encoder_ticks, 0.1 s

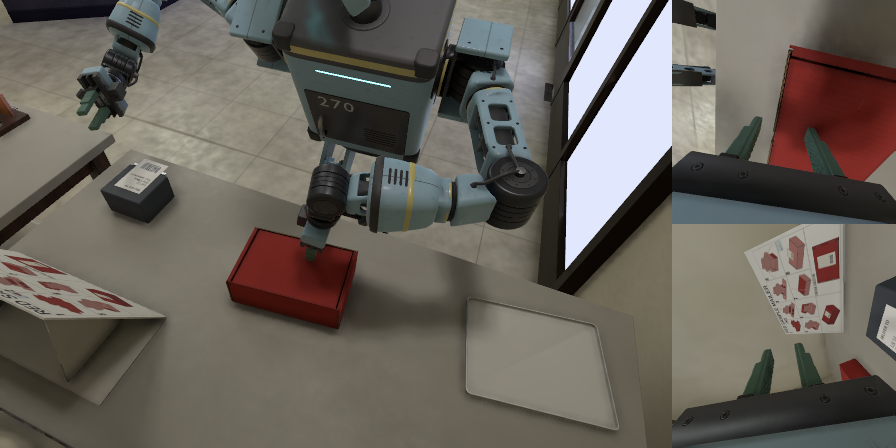R joints 76 120 -88 115 -126 -44 -48, 389 -545 242, 94 34 -5, -11 16 -98, 30. L joints 112 22 -93 101 -84 78 -9, 435 17 97, -16 -17 -97, 99 4 -17, 60. Torso joints 398. Base. Camera 937 205 778, -63 -18 -76, -32 95 4
2915,3416,1049,3351,618,1552,1498,30,3328,2299,993,3202,1088,2939,1947,60,398,0,0,2048

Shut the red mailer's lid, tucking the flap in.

2893,3469,1030,3348,528,1466,1527,30,3321,2298,990,3198,1089,2936,1944,60,400,0,0,2048
